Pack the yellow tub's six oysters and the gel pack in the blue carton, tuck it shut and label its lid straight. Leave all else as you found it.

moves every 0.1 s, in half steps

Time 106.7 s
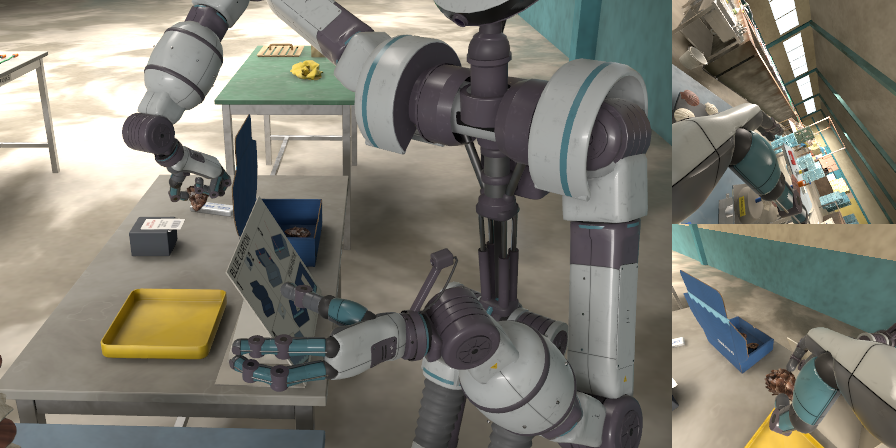C524 R422675674485592537594501534027t524526634i524592636m509556578e457545695 L477634456406489534535491593119t521513652i530370654m506370654e608717511

R562482599516480490500
R560486600514482489500
R560492603513482487500
R560498603512482489500
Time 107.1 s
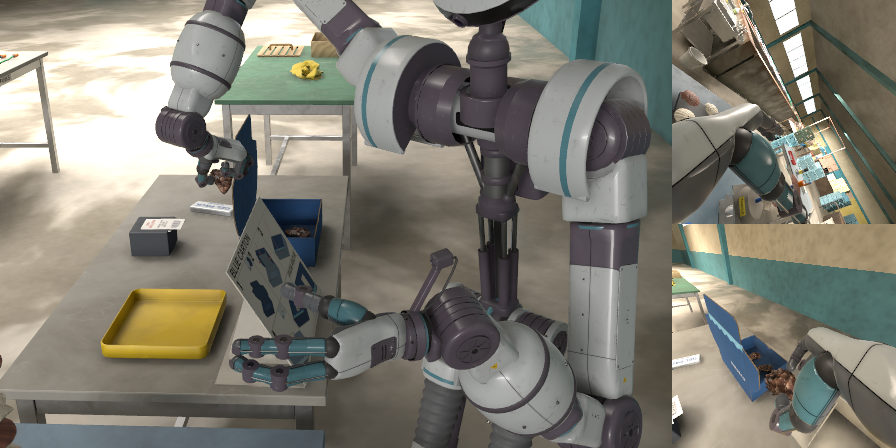C524 R435672694486589543588492546027t524526634i524592636m509556578e465534693 L477634456406489534535491593119t521513652i530370654m506370654e608717511

R560504603510482487500
R559506601510484487500
R558510603510484487500
R558512603509484486500
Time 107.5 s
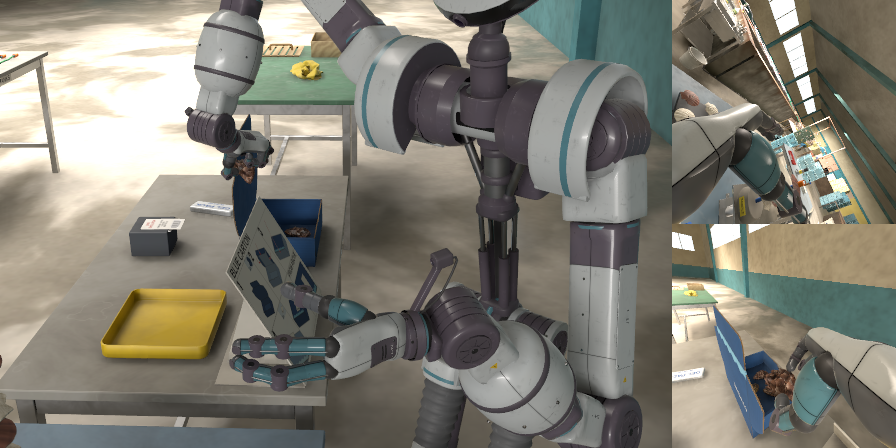C524 R447673714488588547581482555027t524526634i524592636m509556578e468529691 L477634456406489534535491593119t521513652i530370654m506370654e608717511

R558516603509484486500
R558518603507484487500
R558520603507484487500
R556520604507484485500e483522505
